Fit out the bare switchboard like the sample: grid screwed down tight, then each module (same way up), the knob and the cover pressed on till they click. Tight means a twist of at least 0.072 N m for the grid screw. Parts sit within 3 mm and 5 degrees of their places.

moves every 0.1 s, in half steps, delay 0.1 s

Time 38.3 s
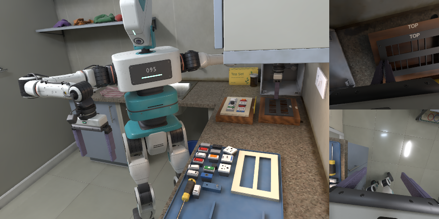C523 R424627440500600500407500537128e359561478 L666657613500600501457501410008e591583611

L500502498500610500500
L500502498500610500500
L500502498500610502500
L500502498500610502500
L500502498500610500500
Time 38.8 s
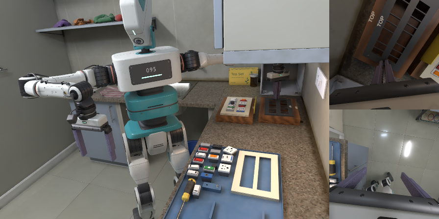C523 R424627440500600500407500537128e359561478 L666657613500600500401500486008e591583611

L500502498500610500500
L500502498500610500500
L500502498500610500500
L500502498500610502500
L500502498500610502500
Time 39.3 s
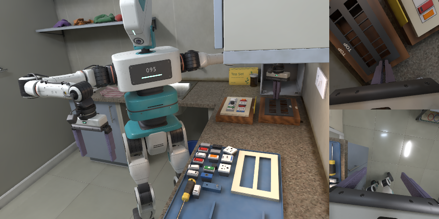C523 R424627440500600500407500537128e359561478 L666657613501600500439500580008e591582612

L500502498500610500500
L500502498500610500500
L500502498500610500500
L500502498500610500500
L500502498500610500500
